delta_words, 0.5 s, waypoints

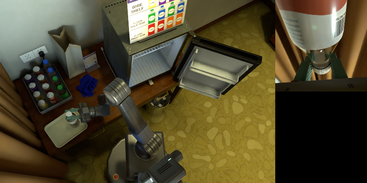R -289 1313 386, -90 -35 -26, 28 0 -96, 32. Base. Camera 2343, 8 92 38, 100 -9 0

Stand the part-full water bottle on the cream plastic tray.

R left 85 down 47 near 36 ccw 5 close 6
